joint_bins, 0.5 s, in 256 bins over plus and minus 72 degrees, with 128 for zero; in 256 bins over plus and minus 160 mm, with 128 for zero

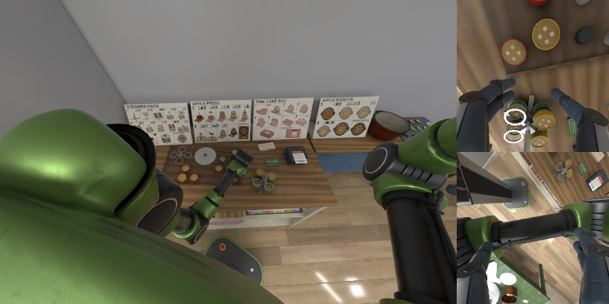R joints -4 76 129 -3 115 2, 273 -203 1500, 0 0 -100, 100 0 0, 126, tips 0 -75 146, 12 74 147, -12 74 147. L joints -4 -1 103 -13 -64 -159, 527 212 889, 1 -1 -100, 97 26 0, 56, tips 0 37 145, 12 -36 147, -12 -36 147. Torso joints 709. Base. Head 33 54. Camera 95 40 1706, 49 32 -81, 54 -84 0

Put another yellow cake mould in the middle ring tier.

128 128 128 128 128 128 255 128 128 128 128 128 128 128 128 128 153 114 141 124 128 134 113 128 128 128 128 128 128 128 128 128 128 128 128 128 128 128
